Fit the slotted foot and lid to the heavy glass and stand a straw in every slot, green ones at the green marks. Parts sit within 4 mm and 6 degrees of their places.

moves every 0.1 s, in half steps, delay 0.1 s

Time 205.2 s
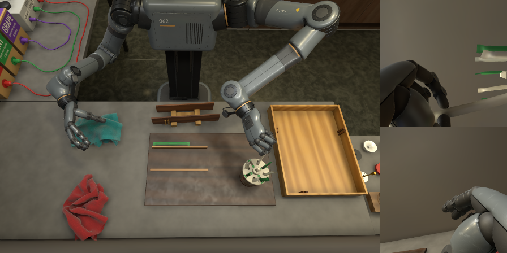C566 R415689330580547463476468408096t517487622i529606623m506607625r482607621e402717447 L567674311582543463524534591001t517468608i525445609m506456568r487459560e604625397

L497514494504500499500
L496526490506500497500
L497536489506500497500
L497542492503500500500
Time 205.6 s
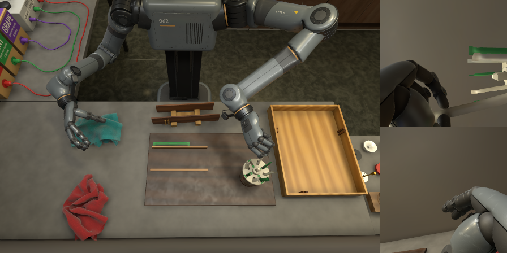C566 R415689330580547463476468408096t517487622i529606623m506607625r482607621e402717447 L567679309583543464524530592001t517468608i525445609m506456568r487459560e602626395

L497542494500500503500
L497540494
L499534496e490508485
L497526494501502499500
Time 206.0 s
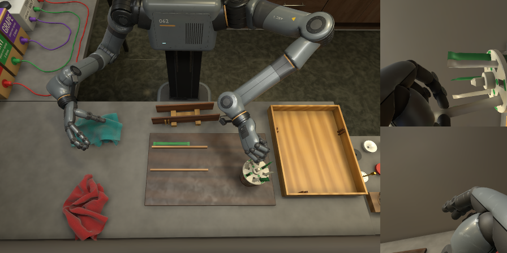C566 R415689330580547463476468408096t517487622i529606623m506607625r482607621e402717447 L566687308583544465524530592001t517468608i525445609m506456568r487459560e601629390

L497516494503502497500
L499512496504500496500
L499512499
L499510499501500499500
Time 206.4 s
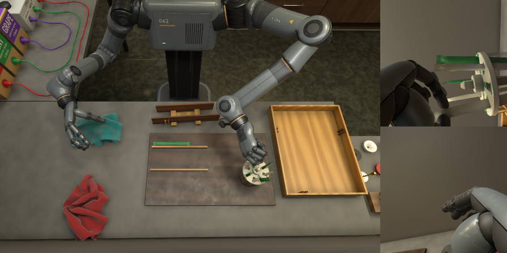C566 R415689330580547463476468408096t517487622i529606623m506607625r482607621e402717448 L566691307583543465525527593001t517468608i525445609m506456568r487459560e599630388

hold
L500502500
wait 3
Lt500498499i500501499
Lt500499500i500501500
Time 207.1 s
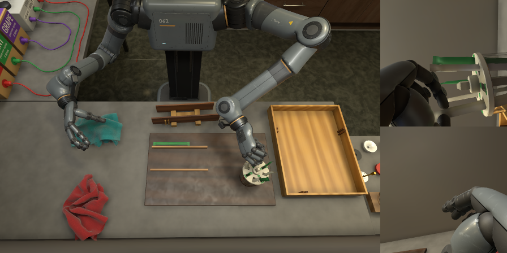C566 R415689330580547463476468408096t517487622i529606623m506607625r482607621e402717448 L566692307583543465525527593001t517468608i525445609m506456568r487459560e598631387

Lt500501500i500499500
Lt500502500i500498500
Lt500503500i500497500
Lt500504500i500496500
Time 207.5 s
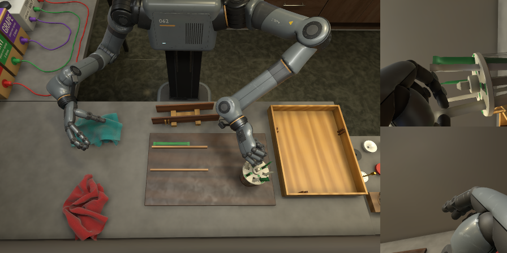C566 R415689330580547463476468408096t517487622i529606623m506607625r482607621e402717447 L566692307583543465525527593002t517469608i525444609m506456568r487459560e598631387

Lt500508501i501489500m500500503r500501502
Lt500512500i501485500m500500505r500501504
Lt500513502i501482500m500500505r500501505
Lt500513505i501485504m500500504r500500504
